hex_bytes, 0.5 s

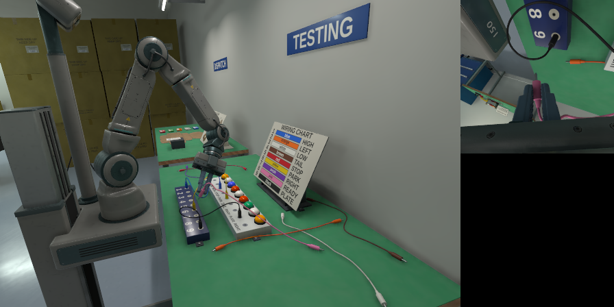R -114 349 777, -25 70 -67, 88 45 14, 11. Base. Camera 514, -2 28 96, 100 6 0

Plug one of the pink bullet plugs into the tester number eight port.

A048178A57E87E9CA3FEF800800800
